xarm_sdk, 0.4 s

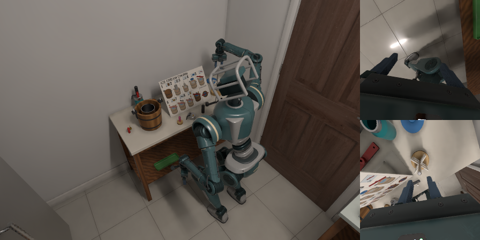R 498 -409 1020, 1 0 -100, -54 -84 -1, 36. L 159 302 551, 3 -2 -100, 69 -72 4, 110. Base. Camera -538 867 1939, 58 -46 -68, -66 -75 -6
right.set_servo_cartesian([498.2, -409.2, 1020.5, -179.5, -0.2, -32.9])
right.set_gripper_position(275)
left.set_servo_cartesian([159.2, 302.0, 551.2, 177.8, -0.3, 43.6])
left.set_gripper_position(850)
base.move(0.0, 0.0, 0.0)

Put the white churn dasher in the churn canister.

right.set_servo_cartesian([500.4, -410.5, 1018.4, -179.5, -0.2, -33.4])
left.set_servo_cartesian([158.9, 301.9, 551.4, 177.8, -0.3, 43.7])
base.move(-0.1, 0.0, 0.0)
